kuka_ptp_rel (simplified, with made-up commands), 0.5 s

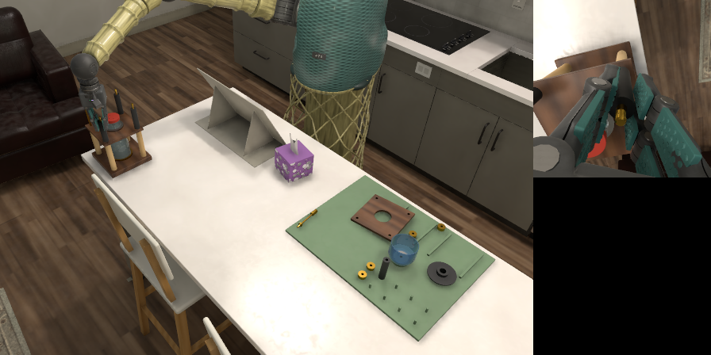R joints 119 41 31 57 131 73 143, 903 -593 249, 0 1 -100, 57 -82 0, 17. Torso joints 762. Base. Camera 1924 517 1250, -68 -30 -67, -41 91 1

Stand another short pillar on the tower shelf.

PTP_REL {A1 -0.21, A2 0.02, A3 0.01, A4 0.05, A5 0.01, A6 -0.20, A7 0.00}
GRIP(39.6)
